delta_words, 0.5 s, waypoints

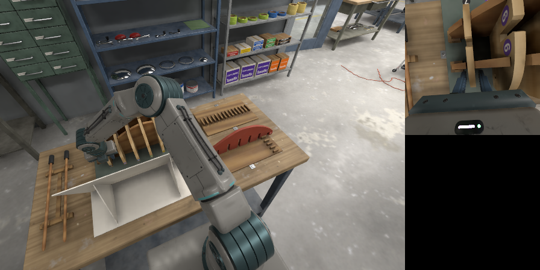R -425 696 495, -15 94 32, 91 0 42, 28. Base. Camera 1609, 0 74 67, 100 0 0

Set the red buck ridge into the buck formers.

R right 1 up 34 tipaway 0
